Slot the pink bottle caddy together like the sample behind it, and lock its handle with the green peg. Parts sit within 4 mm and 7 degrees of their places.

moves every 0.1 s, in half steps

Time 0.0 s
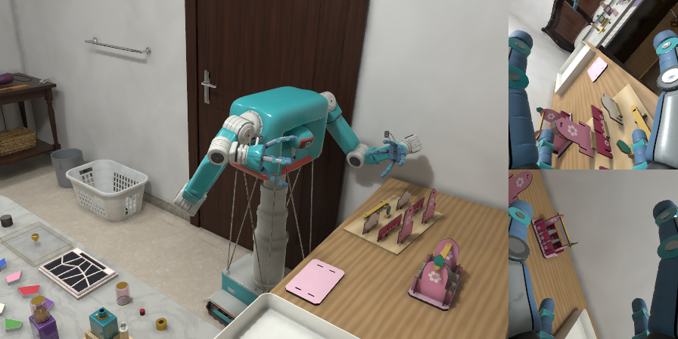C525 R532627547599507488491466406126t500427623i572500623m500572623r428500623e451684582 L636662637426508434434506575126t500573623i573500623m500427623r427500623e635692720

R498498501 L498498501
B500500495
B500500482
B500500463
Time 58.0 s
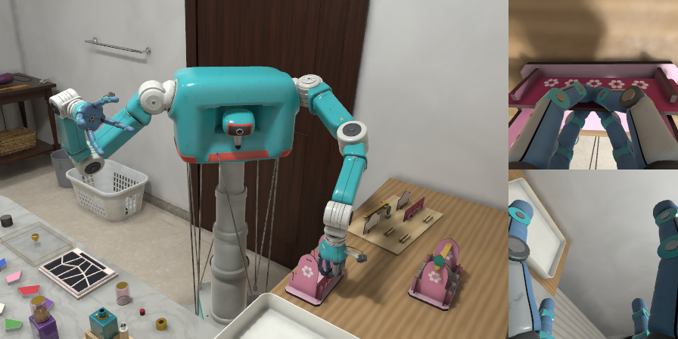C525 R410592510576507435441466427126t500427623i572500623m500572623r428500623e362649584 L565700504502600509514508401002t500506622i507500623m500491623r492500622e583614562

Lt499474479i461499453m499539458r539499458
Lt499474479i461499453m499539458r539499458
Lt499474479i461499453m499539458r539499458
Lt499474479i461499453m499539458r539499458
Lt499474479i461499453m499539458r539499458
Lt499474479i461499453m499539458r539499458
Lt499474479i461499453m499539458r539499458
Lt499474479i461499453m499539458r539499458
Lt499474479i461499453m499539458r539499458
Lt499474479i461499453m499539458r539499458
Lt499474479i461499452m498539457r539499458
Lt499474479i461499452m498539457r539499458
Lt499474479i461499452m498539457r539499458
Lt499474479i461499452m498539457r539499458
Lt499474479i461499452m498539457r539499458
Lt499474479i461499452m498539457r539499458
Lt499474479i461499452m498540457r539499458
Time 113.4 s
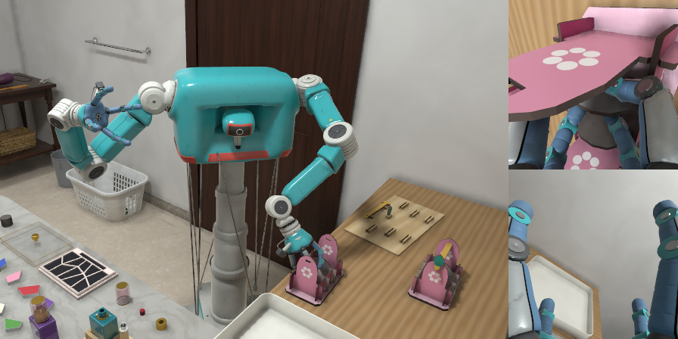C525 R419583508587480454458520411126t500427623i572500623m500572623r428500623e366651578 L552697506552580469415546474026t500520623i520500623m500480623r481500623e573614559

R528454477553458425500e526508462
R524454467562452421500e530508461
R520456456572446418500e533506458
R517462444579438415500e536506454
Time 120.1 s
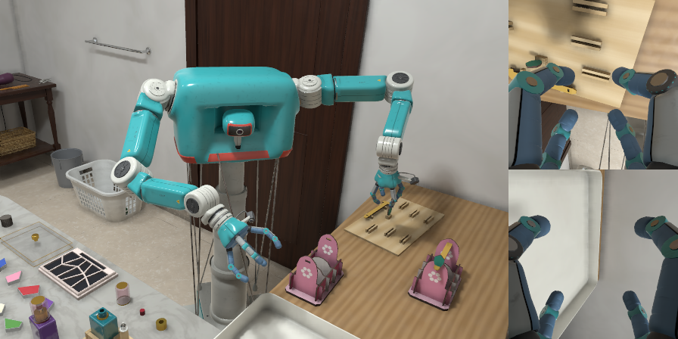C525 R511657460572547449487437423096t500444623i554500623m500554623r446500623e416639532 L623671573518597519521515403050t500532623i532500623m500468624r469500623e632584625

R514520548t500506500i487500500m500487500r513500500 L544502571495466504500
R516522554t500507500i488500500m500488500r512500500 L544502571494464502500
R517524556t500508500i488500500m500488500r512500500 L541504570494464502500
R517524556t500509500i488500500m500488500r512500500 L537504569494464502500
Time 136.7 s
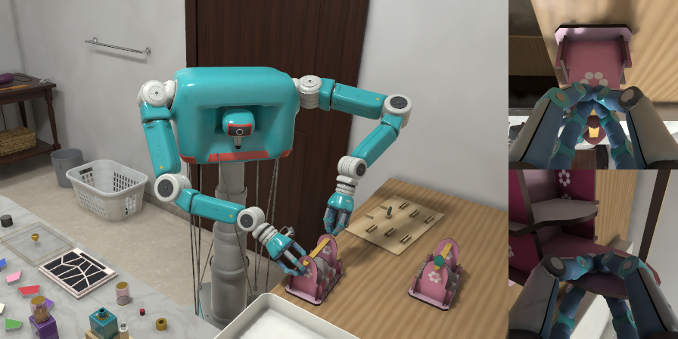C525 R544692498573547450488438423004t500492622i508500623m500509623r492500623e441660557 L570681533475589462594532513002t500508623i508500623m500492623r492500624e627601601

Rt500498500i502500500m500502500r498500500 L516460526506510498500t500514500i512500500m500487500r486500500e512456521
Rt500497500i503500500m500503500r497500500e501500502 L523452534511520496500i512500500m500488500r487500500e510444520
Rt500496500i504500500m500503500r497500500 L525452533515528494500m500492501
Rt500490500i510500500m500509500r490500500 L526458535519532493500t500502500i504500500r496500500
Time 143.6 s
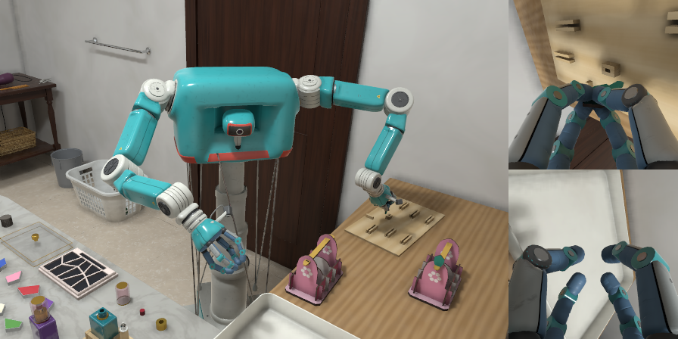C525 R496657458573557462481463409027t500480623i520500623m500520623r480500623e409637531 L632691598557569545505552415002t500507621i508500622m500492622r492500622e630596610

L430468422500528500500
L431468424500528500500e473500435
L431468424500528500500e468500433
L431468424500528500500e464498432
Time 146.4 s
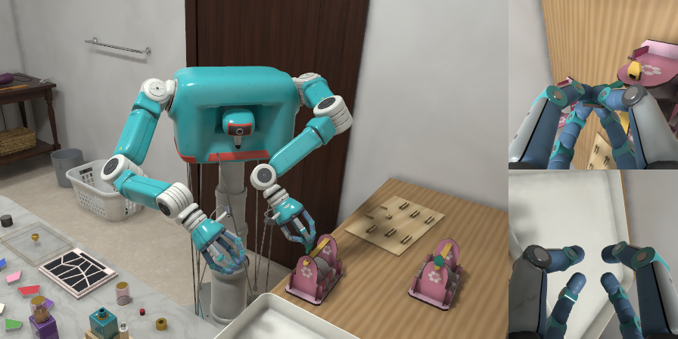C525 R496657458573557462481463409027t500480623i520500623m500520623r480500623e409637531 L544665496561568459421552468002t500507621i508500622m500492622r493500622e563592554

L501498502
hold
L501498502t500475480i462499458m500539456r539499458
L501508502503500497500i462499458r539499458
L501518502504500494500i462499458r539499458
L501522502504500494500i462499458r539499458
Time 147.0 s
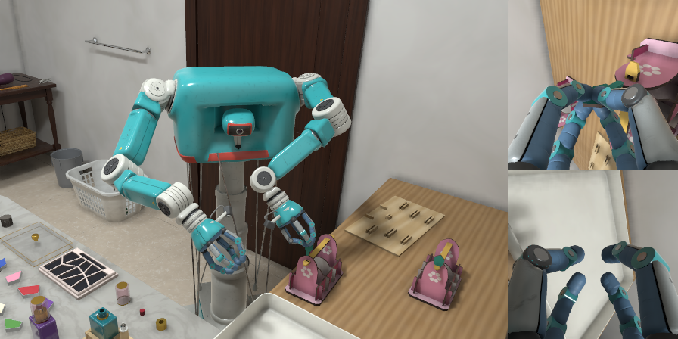C525 R496658458573557462481463409027t500480623i520500623m500520623r480500623e409637531 L545668496562568461422554469002t500507621i508500622m500492622r493500622e562594554

L500520500502500495500i462499458r539499458
L501510502i462499458r539499458
L499502503502500499500i462499458m500539455r539499458
Li462499458r539498458
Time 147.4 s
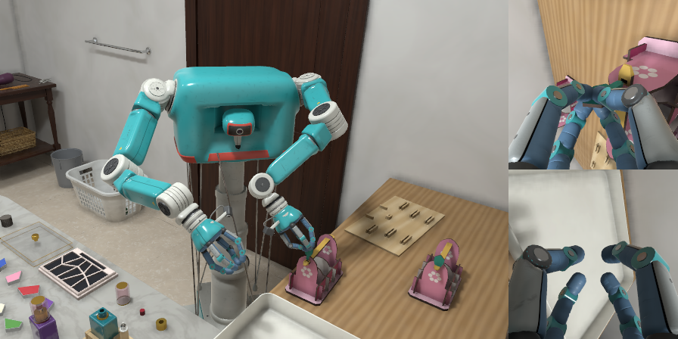C525 R496658458573557462481463409027t500480623i520500623m500520623r480500623e409637531 L545671495564567462423556469002t500507621i508500622m500492622r493500622e560597554

L499496503500500500500i462498458r539498458
L501496502i462498458r539498458
L501502502t500476480i462498458r539498458
L499510503i462498458r539498458
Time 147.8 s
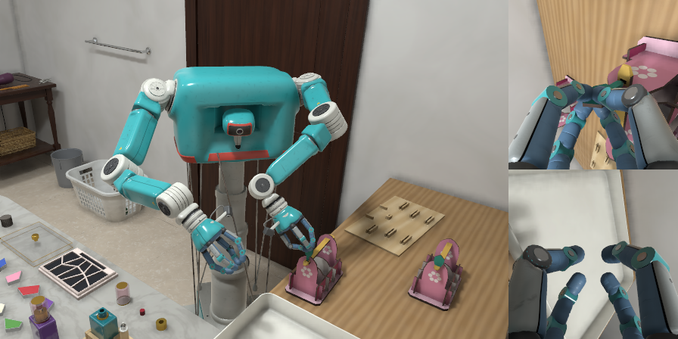C525 R496657458573557462481463409027t500480623i520500623m500520623r480500623e409637531 L545672496564567462423556469002t500507621i508500622m500492622r493500622e560597554

L499514503499500498500i462498458r539498458
L500510500i462498458r539498458
L499508503500502500500i462498458r539498458
Li462498458r539498458
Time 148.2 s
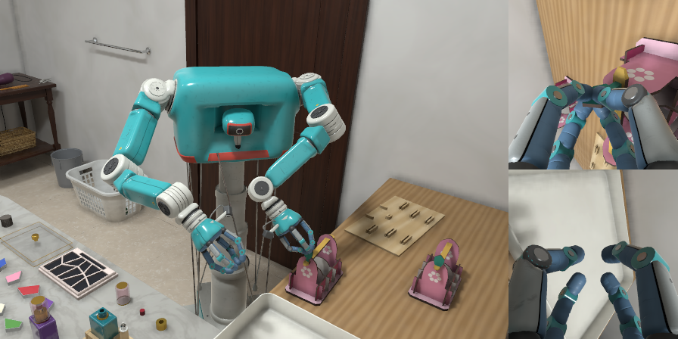C525 R496657458573557462481463409027t500480623i520500623m500520623r480500623e409637531 L545673495564566461423557469002t500507621i508500622m500492622r493500622e559599554

Li462498458r539498458
Lt500476481i462498458r539498458
L499504503i462498458r539498458
L499508503i462498458r539498458
L499512503i462498458r539498458
L499516503i462498458r539498459
L499518503i462498457r539498458
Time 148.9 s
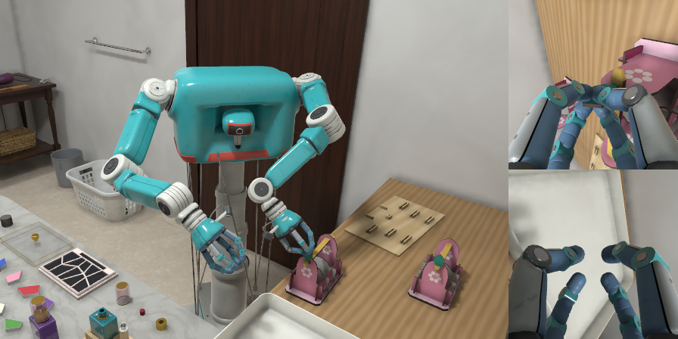C525 R496657458573557462481463409027t500480623i520500623m500520623r480500623e409637531 L545675495564566461424557469002t500507621i508500622m500492622r493500622e558599554

L499516503i462498457r539498458
L501514502i462498457m500539454r539498458
Li462498457r539498458
Li462498457r539498458
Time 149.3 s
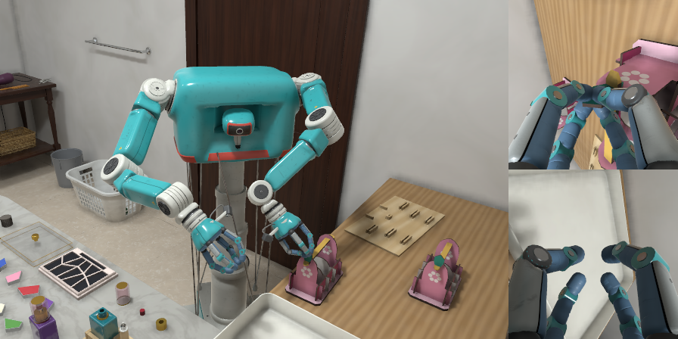C525 R496657458573557462481463409027t500480623i520500623m500520623r480500623e409637531 L545676495565566461424557469002t500507621i508500622m500492622r493500622e558601554

L501510502i462498457r539498458
Li462498457r539498458
L501508502i462498457r539498458
L501504502i462498457r539498458
L501500502t500481487i467498470m500534468r533498471
Lt500493496i487499492m500514491r513499492
Lt500501500i501500500m500499500r499500500
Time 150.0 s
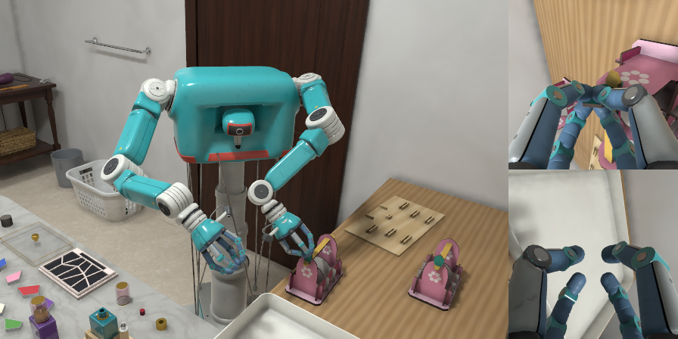C525 R496658458573557462481463409027t500480623i520500623m500520623r480500623e409637531 L545676495564566461423557470002t500508621i508500622m500492623r492500623e558600554

Lt500502500i502500500m500498500r498500500
Lt500503500i503500500m500497500r497500500
Lt500503500i504500500m500496500r496500500
Lt500509500i509500500m500490500r488500501
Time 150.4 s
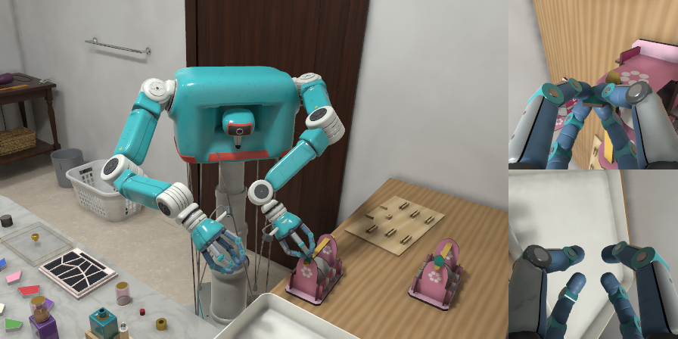C525 R496657458573557462481463409027t500480623i520500623m500520623r480500623e409637531 L545676495564566461423557470010t500512622i512500622m500489623r491500622e558600554

Lt500511500i510500500r486500501
Lt500508501i507500500m500494500r485500502
Lt500502501i503500501r485500503
Lt500499501i500500501r486500504
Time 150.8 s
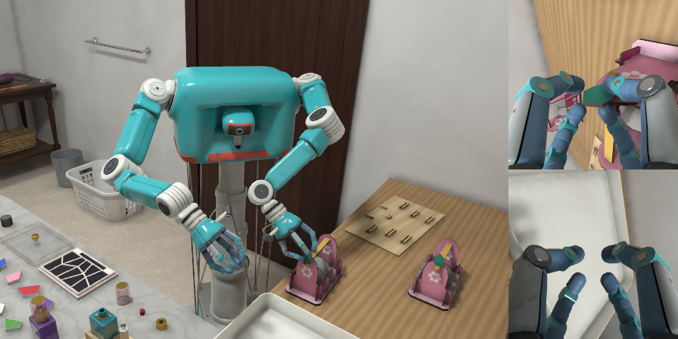C525 R496657458573557462481463409027t500480623i520500623m500520623r480500623e409637531 L545676495564566461423557470027t500521623i520500623m500481623r484500620e558600554

Lr487500504
Lt500499500r488500505
Lr487500505
Lr487500506
L501500502r487500506
L501490504
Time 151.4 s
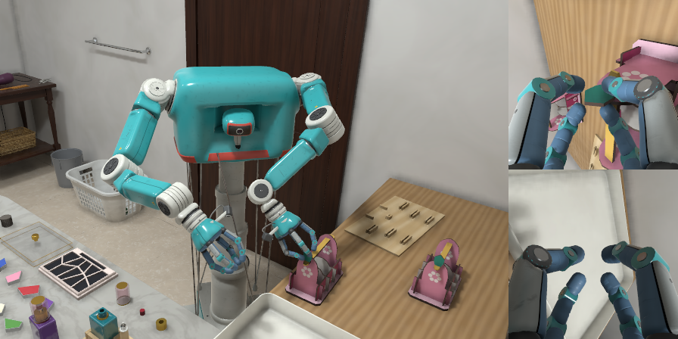C525 R496657458573557462481463409027t500480623i520500623m500520623r480500623e409637531 L544675495564566461423557470026t500520623i520500623m500480623r481500622e558600554

L503476503r487500505
L507458508r499500501
L513448518r508500498
L532452535r509500497
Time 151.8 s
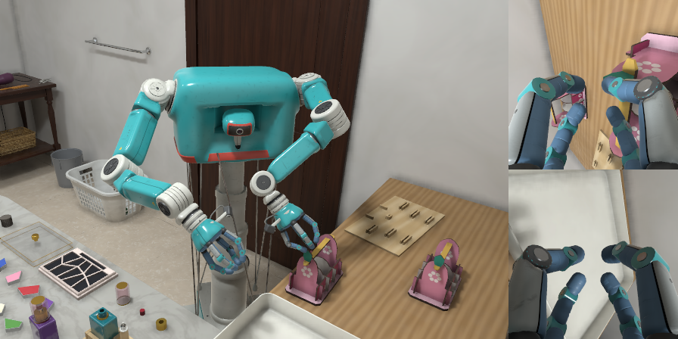C525 R496657458573557462481463409027t500480623i520500623m500520623r480500623e409637531 L546668497564566461423557470026t500520623i520500623m500480623r473500626e562594554

L550464554r507500497
L563472564
L566474567
L567476571r501500500
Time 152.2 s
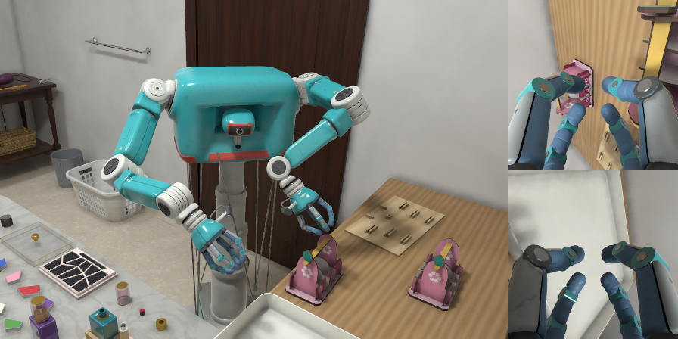C525 R496658458573557462481463409027t500480623i520500623m500520623r480500623e409637531 L559662510564566461423556470026t500520623i520500623m500480623r480500623e578584558

L567476571
L567476569
L567476569
L561478567
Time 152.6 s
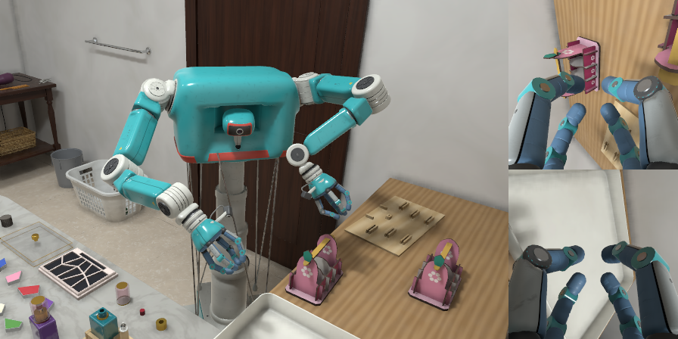C525 R496658458573557462481463409027t500480623i520500623m500520623r480500623e409637531 L574657525564567461423556470026t500520623i520500623m500480623r480500623e594577566

L554480559
L540484543
L525490527
L511494513
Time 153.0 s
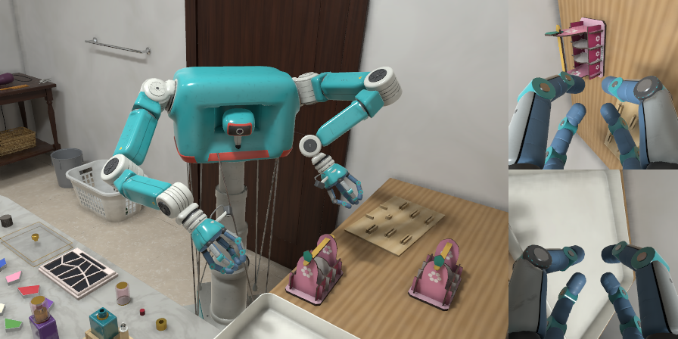C525 R496657458573557462481463409027t500480623i520500623m500520623r480500623e409637531 L583654534564567461423556470026t500520623i520500623m500480623r480500623e603573573

hold
hold
hold
hold
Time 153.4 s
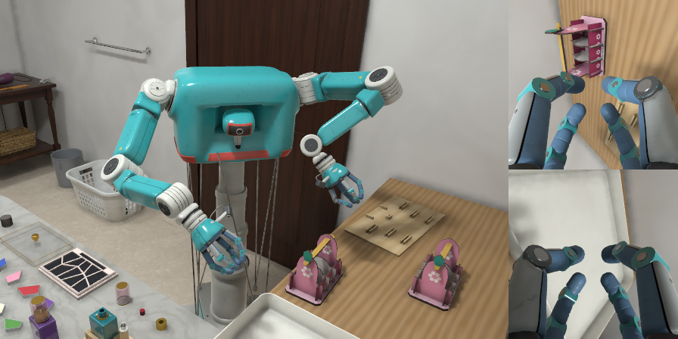C525 R496658458573557462481463409027t500480623i520500623m500520623r480500623e409637531 L583654535564567462423556470026t500520623i520500623m500480623r480500623e603573573

hold
hold
hold
hold
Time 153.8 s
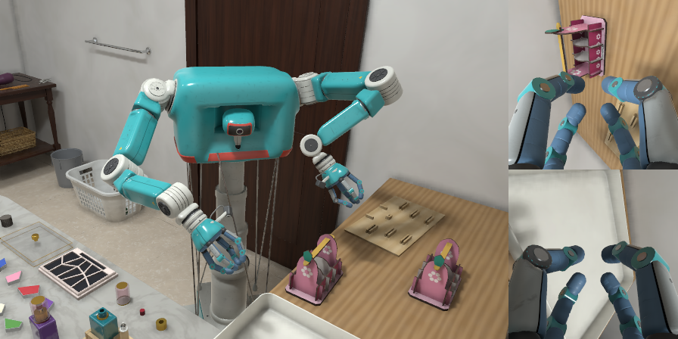C525 R496657458573557462481463409027t500480623i520500623m500520623r480500623e409637531 L583654535564567462423556470026t500520623i520500623m500480623r480500623e603573573

done
